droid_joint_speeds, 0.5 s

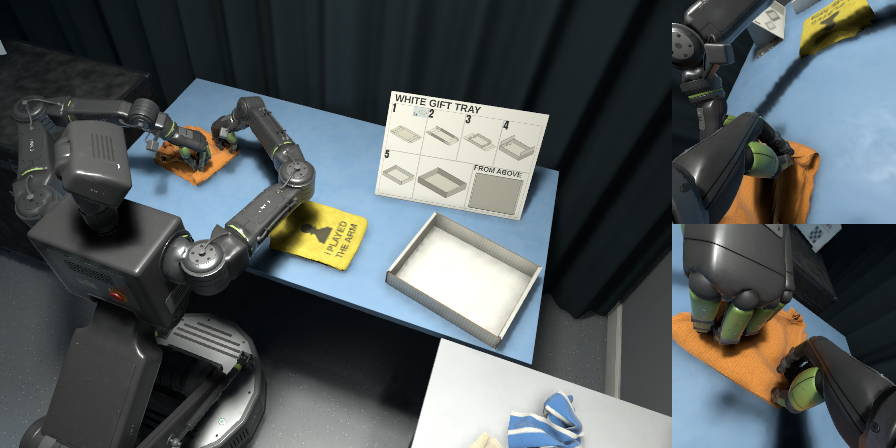R joints 90 18 -85 72 108 -59 -31, 544 41 822, 1 4 -100, 18 98 4, 22, tips 15 27 124, 21 64 126, 4 63 125, -13 62 122, -27 65 110. L joints 100 45 -90 119 -91 57 -162, 418 59 848, 0 1 -100, -52 85 1, 0, tips 14 -39 125, 21 -50 126, 4 -50 125, -13 -47 122, -27 -49 110. Torso joints 228. Base. Camera -430 -689 1892, 59 22 -78, 36 -93 1

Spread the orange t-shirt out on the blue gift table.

[0.00, -0.04, 0.00, -0.04, -0.01, 0.00, 0.00, 1.00, 0.000, -0.001, 0.000, 0.000, -0.018, -0.001, 0.000, -0.015, 0.000, 0.000, -0.018, -0.002, 0.000, -0.018, -0.002, 0.00, 0.00, 0.00, 0.00, 0.00, 0.00, 0.00, 1.00, 0.000, 0.000, 0.000, 0.000, 0.000, 0.000, 0.000, 0.000, 0.000, 0.000, 0.000, 0.000, 0.000, 0.000, 0.000, 0.000, 0.000, 0.000, 0.000]
